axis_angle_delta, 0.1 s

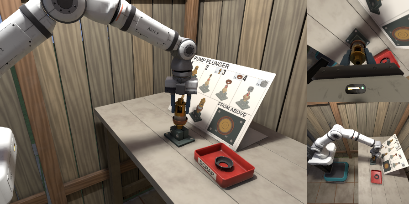R 728 -52 126, 0 0 -100, 77 -63 0, 41. Camera 304 -634 463, 43 81 -39, 88 -47 -1

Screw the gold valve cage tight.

position: 0.1 0.1 0.0; rotation: 0.00 0.00 -1.00 18.3; gripper: 3.1
